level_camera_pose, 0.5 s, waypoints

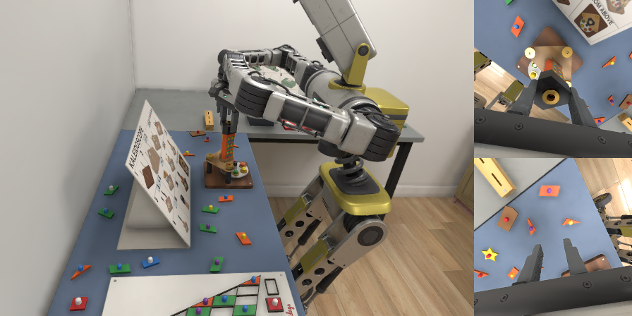R -7 524 1304, 0 100 0, 97 0 -23, 34. L 12 474 1051, -1 100 0, -60 -1 80, 48. Base. Camera 675, 4 49 87, 100 -9 0
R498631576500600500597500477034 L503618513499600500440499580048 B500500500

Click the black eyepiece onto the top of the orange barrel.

L503619512500600500441500581038
